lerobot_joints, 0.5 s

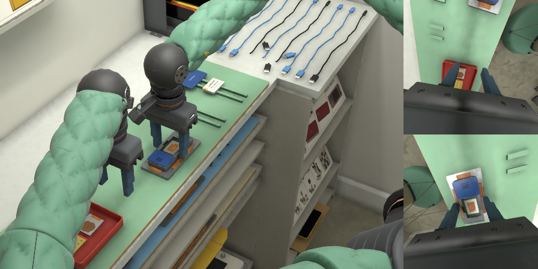R joints 111 12 -104 106 -73 75 -12, 629 166 38, 0 0 -100, 98 19 0, 56. L joints 126 68 -117 126 104 -89 -23, 592 351 90, 0 0 -100, -98 -21 0, 50. Torso joints 456. Camera -62 828 901, 51 -56 -66, -74 -67 0
{"right_j1.pos": 110.7, "right_j2.pos": 12.4, "right_j3.pos": -104.5, "right_j4.pos": 106.0, "right_j5.pos": -73.2, "right_j6.pos": 75.4, "right_j7.pos": -12.1, "right_grip.pos": 51, "left_j1.pos": 126.3, "left_j2.pos": 68.4, "left_j3.pos": -116.8, "left_j4.pos": 126.5, "left_j5.pos": 104.1, "left_j6.pos": -88.6, "left_j7.pos": -23.3, "left_grip.pos": 45, "t1.pos": 456.4}

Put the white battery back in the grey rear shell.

{"right_j1.pos": 111.7, "right_j2.pos": 19.5, "right_j3.pos": -104.8, "right_j4.pos": 108.0, "right_j5.pos": -72.8, "right_j6.pos": 77.1, "right_j7.pos": -17.2, "right_grip.pos": 40, "left_j1.pos": 126.3, "left_j2.pos": 68.4, "left_j3.pos": -116.8, "left_j4.pos": 126.5, "left_j5.pos": 104.1, "left_j6.pos": -88.5, "left_j7.pos": -23.2, "left_grip.pos": 45, "t1.pos": 456.9}
